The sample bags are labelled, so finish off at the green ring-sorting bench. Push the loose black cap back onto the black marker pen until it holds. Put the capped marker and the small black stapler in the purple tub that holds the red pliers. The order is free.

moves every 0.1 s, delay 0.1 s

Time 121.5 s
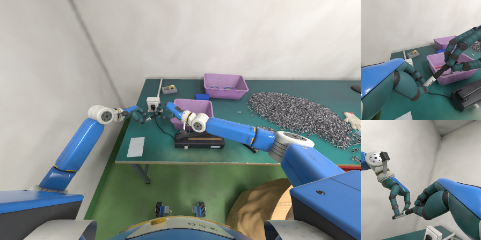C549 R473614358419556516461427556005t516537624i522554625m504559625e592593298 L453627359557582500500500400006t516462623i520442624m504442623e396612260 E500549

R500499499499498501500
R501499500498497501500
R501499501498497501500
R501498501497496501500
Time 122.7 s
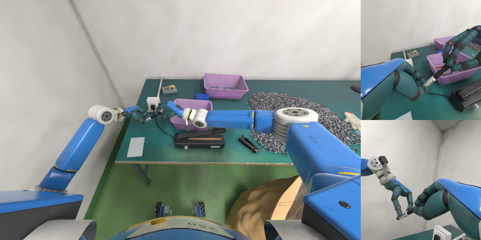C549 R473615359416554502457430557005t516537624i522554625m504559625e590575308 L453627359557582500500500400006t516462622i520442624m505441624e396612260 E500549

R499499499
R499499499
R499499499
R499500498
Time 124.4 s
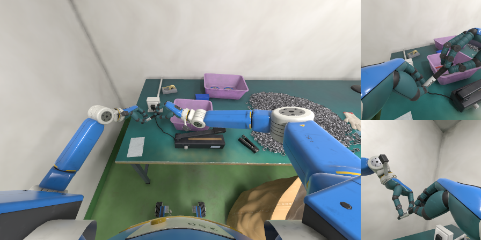C549 R471616359416554502457431557004t516537624i521554624m504559625e588575309 L453627359557582500500500400006t516462622i520442624m505441624e396612260 E500549

Rt500520492i499492497
R498500499
R498501499
R497501499
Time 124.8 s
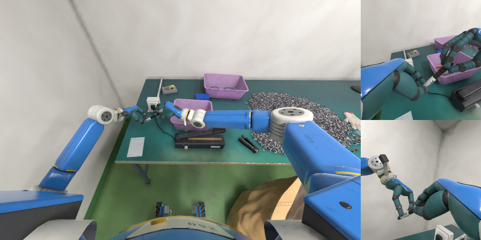C549 R471616359416554502457430557004t516537623i521553624m504559624e588576309 L452627359557582500500500400006t515462622i520442624m505441624e396612260 E500549

R497501498
hold
R497501497
hold
hold
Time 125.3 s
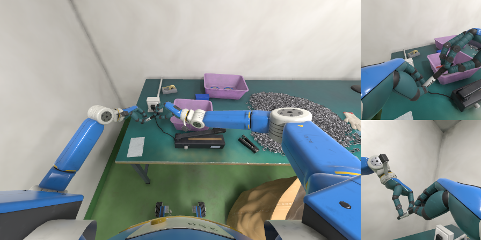C549 R470616359416554502457430557004t516537623i521553624m504559624e587576309 L452627359557582500501500400006t515462622i520442624m505441624e396612260 E500549

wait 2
R497501498
R496502498
hold
R496502497
R495502497
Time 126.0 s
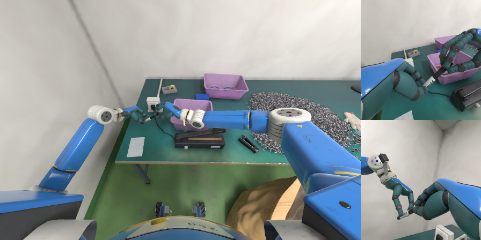C549 R470617359416554502457430557004t516537623i521553624m504559624e587576309 L452628359557582500501500400006t515462622i519442624m505441624e396612260 E500549

R495502497
R495502497
hold
hold
hold
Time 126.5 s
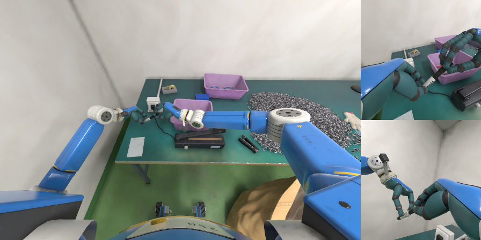C549 R469617359416554502457430557004t516537623i521553624m504559624e586577309 L452628359557582500501500400006t514462622i519442624m505441624e396612260 E500549

R498501497
R500500497
R501499498 Lt506469484m499509496
R502498498
R503497498
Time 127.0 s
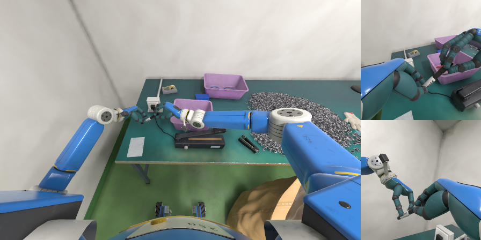C549 R470616359416554502457430557004t516537623i521553624m504559624e587576309 L452627359557582500501500400006t515462622i519442624m504441624e396612260 E500549

R503497498
R503497498
R503497499
R503496499t499517493i500496498
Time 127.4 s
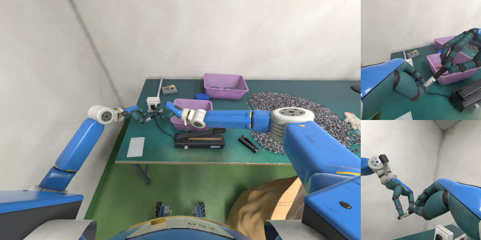C549 R471616359416554502457431557004t516537623i521553624m504559624e588576309 L453627359557582500500500400006t515462623i520442624m503442624e396612260 E500549

R503496499t499513495i500497499m500489495 Lm501507496
R503496499
Rt499514495
Rt499516494i499494498m502487494
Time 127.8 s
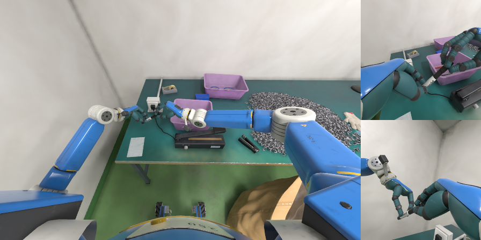C549 R472615359416554502457431557004t516537623i521554625m503559625e589575309 L453627359558582500500500400006t516462623i520442624m504442623e396612260 E500549

Rt500519492i499493497m502486493
Rt500520492i499492497
hold
Ri499493497
hold
R502497499
R503497499
hold
